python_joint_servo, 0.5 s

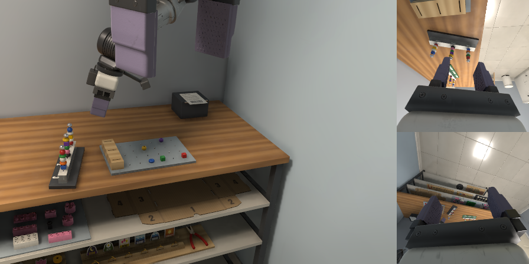R joints 76 21 -70 72 -107 100 -133, 632 -125 528, 0 0 -100, 0 -100 0, 94. L joints 4 58 -80 129 27 -63 -58, 85 206 212, -18 -20 -96, 73 -69 0, 50. Torso joints 654. Base. Camera 855 -385 610, -54 73 -43, 78 62 8
right.servo_j([1.331, 0.369, -1.229, 1.260, -1.865, 1.737, -2.314])
right.gripper.move(0.094)
left.servo_j([0.068, 1.013, -1.398, 2.249, 0.469, -1.097, -1.014])
left.gripper.move(0.050)
torso.move(0.654)
base.move(0.000, 0.000, 0.000)

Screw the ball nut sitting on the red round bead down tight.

finish()
